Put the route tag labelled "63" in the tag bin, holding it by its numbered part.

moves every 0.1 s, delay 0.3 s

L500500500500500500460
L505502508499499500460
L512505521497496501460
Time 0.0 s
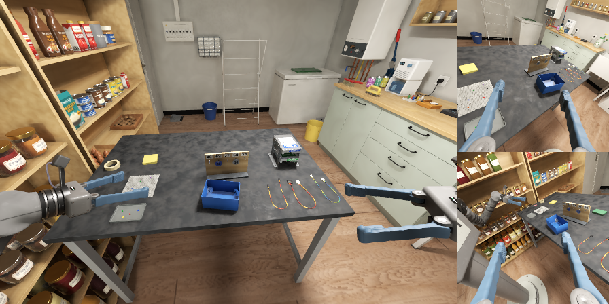C536 R567580308412535532539515591124e631616229 L429599348557541572581491442124e370615232

L521509535496494502500
L528511545494491503500
L532514550493490503460e502493569
L534515552493489504460e513497574
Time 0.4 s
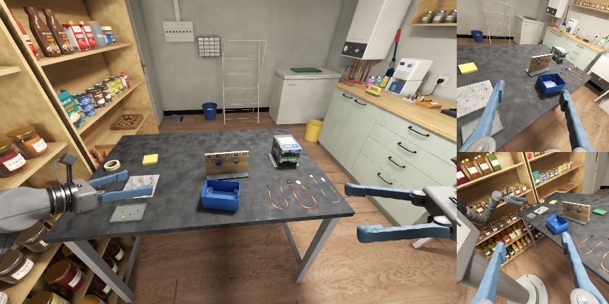C536 R567580309412536532539515591124e631616229 L432600352555543572582490444120e370615236

L536517551492488504465
L538518549492487504500
L537516543492488504500e528493567
L535514535493490503500e511470559
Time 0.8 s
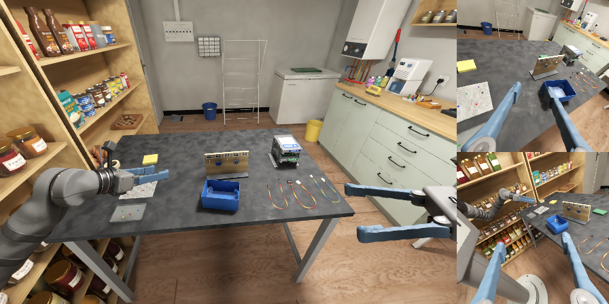C536 R566580308412536532539515591124e631616229 L441605367546550574587489453054e370612258

L530512528494491503500e495445553
L525513524494492503500e490432550
L522514521494492502500e496429547
L521514518494492502500e505435544
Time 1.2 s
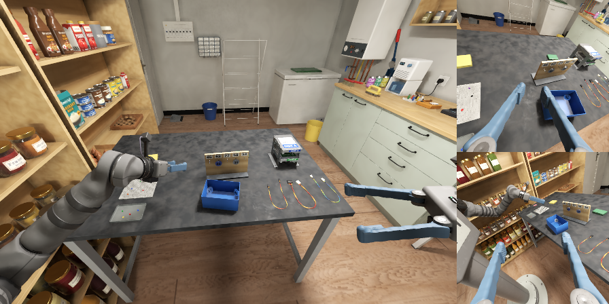C536 R566580308412536532539515591124e631616229 L455611383532559574594489467036e378609281

L520514517494491502500e515446542
L523514516493491503500e526457541
L532518517491488504500e542464547
L542523516489486505500e560471551
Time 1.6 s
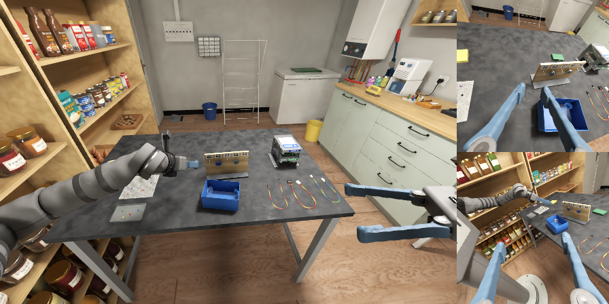C536 R566580308412536532539515591124e631616229 L464616390523565572597490477036e377587298

L549526510488484505500e572474551
L550526503488483506500e577472545
L545523496489484505500e572470535
L537518493491487505500e562472525
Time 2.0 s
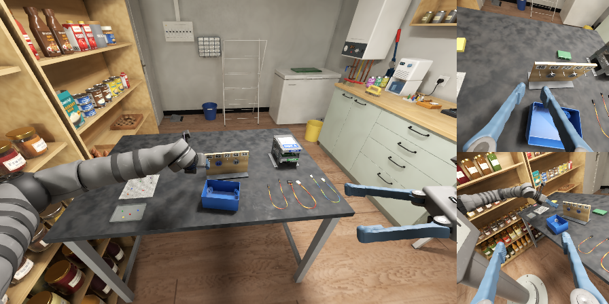C536 R567580309412536532539515591124e631616229 L476623396510573567599493493036e391574314

L523511494494492503500e540481514
hold
L503502499499499500500
hold
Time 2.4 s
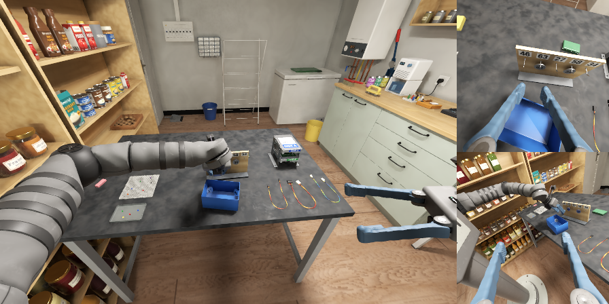C536 R566580308412536532539515591124e631616229 L490631395494581558599499511036e415564327

hold
hold
L500501507497500500500e504495501
L499502515494500499500e508491502
L498503523492500499500e512494503
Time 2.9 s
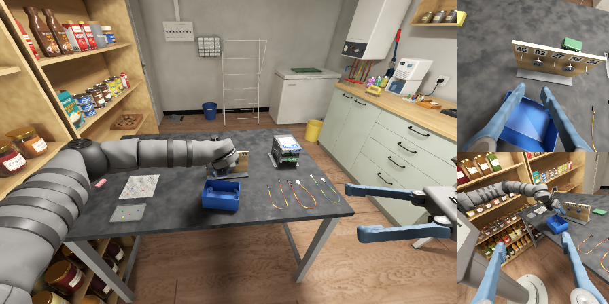C536 R567580308412535532539515591124e631616229 L492631394493582557599500513036e420562328

L497506526490500498500e515500503
L497509526490501498500
L498511525491501498500
L498510522494500499500
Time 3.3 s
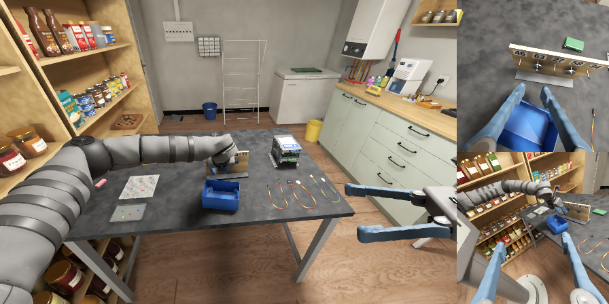C536 R566580308412535532539515591124e631616229 L492632399493585552599500513036e423560329

L498509519
L498507514
L498506510
hold
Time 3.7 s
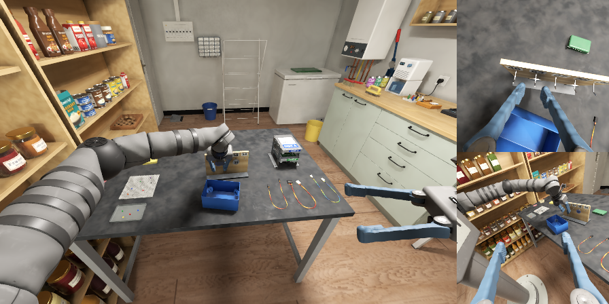C536 R566580308412536532539515591124e631616229 L491635407495590542599500512036e429562330

hold
L500500501
L500500501500500500486
hold
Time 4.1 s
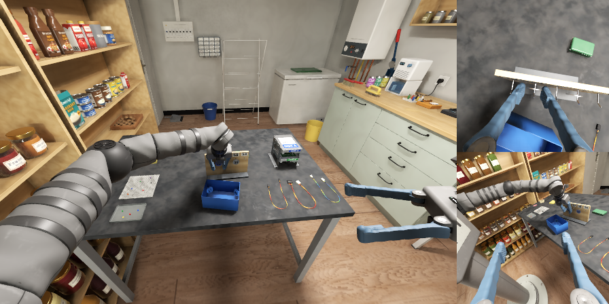C536 R567580308412536532539515591124e631616229 L490638411494591542599500513036e432564330

hold
hold
hold
hold
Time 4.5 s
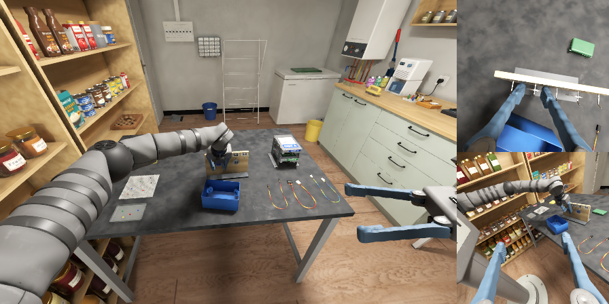C536 R567580308412535532539515591124e631616229 L490638412495591542599500513033e432564330

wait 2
L501500496
L501499492
L501498490
L501496490
L501494490
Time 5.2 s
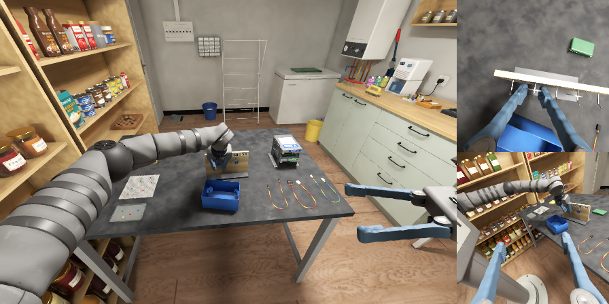C536 R567580308412535532539515591124e631616229 L491638411495591542599500513025e432564330

L502491488
L503487479501500500500
L503483468
L504483454502500500500
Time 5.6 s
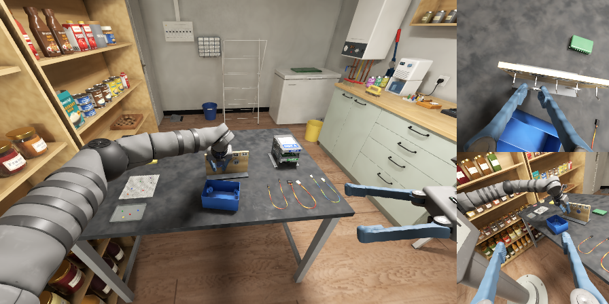C536 R567580308412535532539515591124e631616229 L491636407495591542599500513025e429563330

L505486444503500501500
L506494443503500501500
L505499450502499501500
L503503468
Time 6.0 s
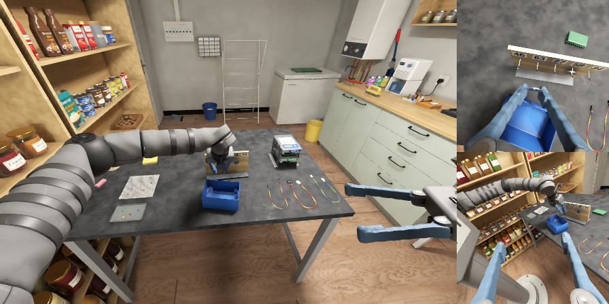C536 R567580308412535532539515591124e631616229 L492631396495590544599500513024e424559329

L501502484
hold
hold
hold
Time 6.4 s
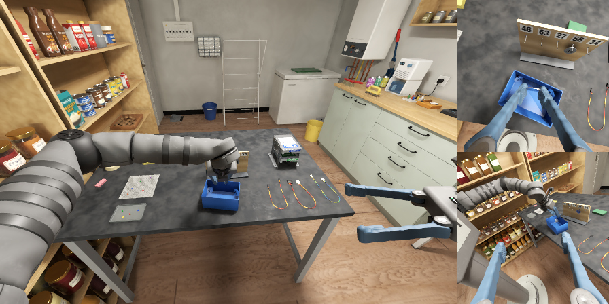C536 R567580308412535532539515591124e631616229 L493630380494588547599500513024e419556328

hold
L500507500497500499500
L500515500494500499500
L500524500490500498500
L501530499488500498500
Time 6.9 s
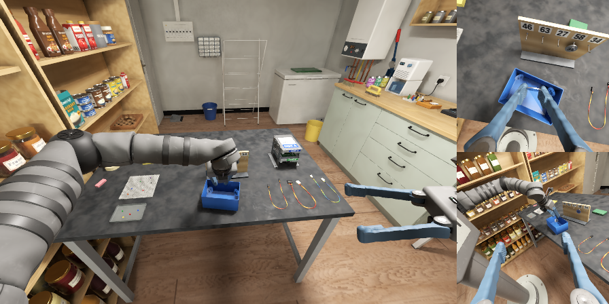C536 R567580308412535532539515591124e631616229 L493630380494588546599500514024e419556328

L500534498487500498500
L500535498487500498500
L500533499491500498500
L500530499495500499500
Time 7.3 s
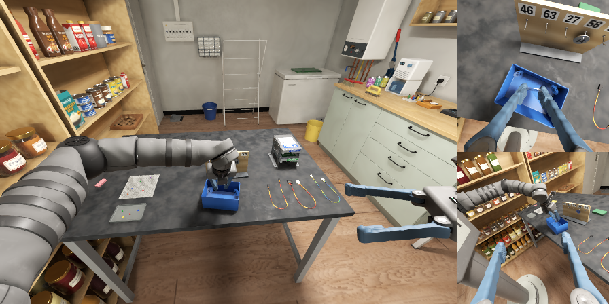C536 R567580308412535532539515591124e631616229 L494638379495593535599500514025e419560328

L500524499
L500518499
L500510500
hold
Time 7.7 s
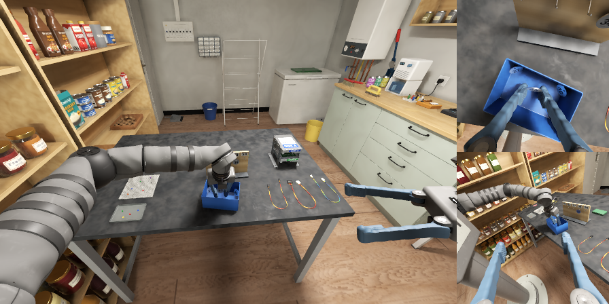C536 R567580308412536532539515591124e631616229 L494650379496597525599500514025e422567328

hold
hold
L500500500500500500511
hold
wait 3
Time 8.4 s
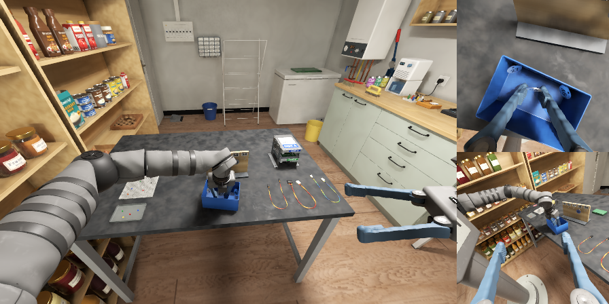C536 R567580308412535532539515591124e631616229 L494653379496597526599500514024e422570328

hold
L500493500
L500480500
L500462501502500500500
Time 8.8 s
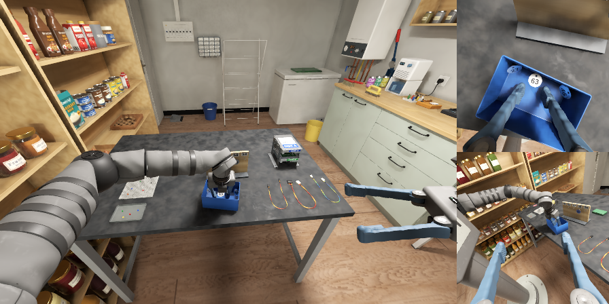C536 R567580308412535532539515591124e631616229 L494653379496597525599500514036e422570328

L500447501506500501500
L500437499509500502540
L500433495512500502540
L501437492512500502540
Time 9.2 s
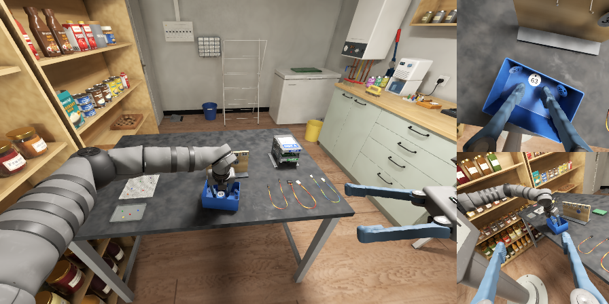C536 R567580308412535532539515591124e631616229 L494647379497596526599500514036e421567328

L501447488511500502540
L502462488508500502540
L501479492504500501540
L500492497501500500540
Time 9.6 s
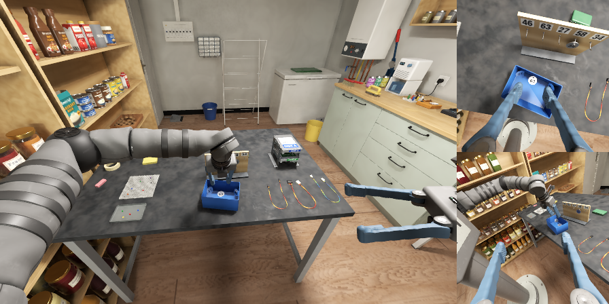C536 R566580308412535532539515591124e631616229 L494625378495592539599500513059e418553328

L500498500500500500525
L500500500
hold
hold
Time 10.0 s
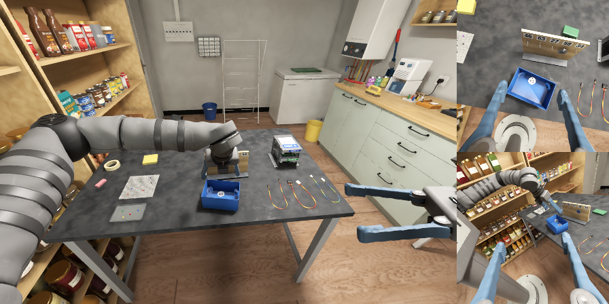C536 R567580309412535532539515591124e631616229 L494615375494589545599500513118e417547327

hold
hold
hold
hold
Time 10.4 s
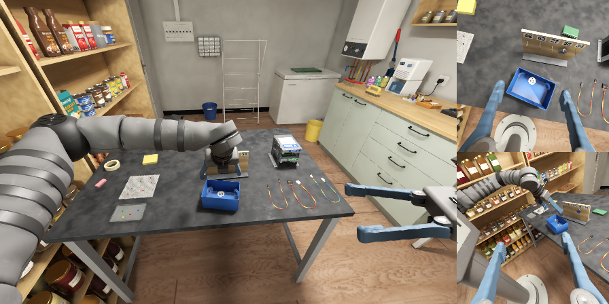C536 R567580308412535532539515591124e631616229 L494615375494589545599500513124e417547327

hold
hold
hold
hold
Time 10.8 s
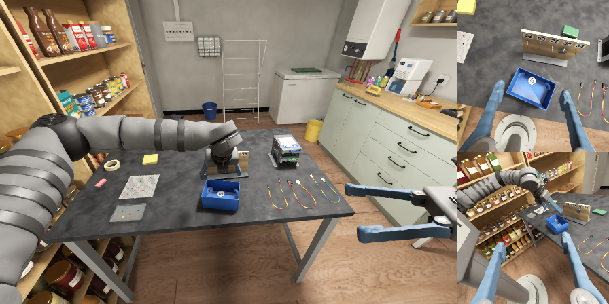C536 R567580308412535532539515591124e631616229 L494615375494589545599500513124e417547327

done
